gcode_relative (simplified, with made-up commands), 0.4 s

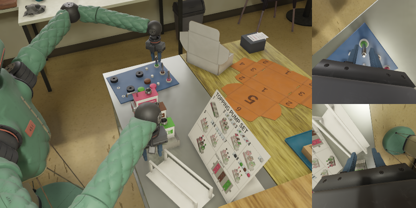R 639 -279 202, 0 0 -100, -99 -17 0, 46. L 779 547 62, 0 0 -100, 79 -61 0, 33. Camera 597 -959 1082, 8 73 -68, 99 -16 -6

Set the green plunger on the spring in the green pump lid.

T1 G91 G1 X-0.4 Y-0.3 Z0.2
T2 G91 G1 X-1.1 Y-0.6 Z-0.4 A0.0 B-0.4 C0.0 S9.9
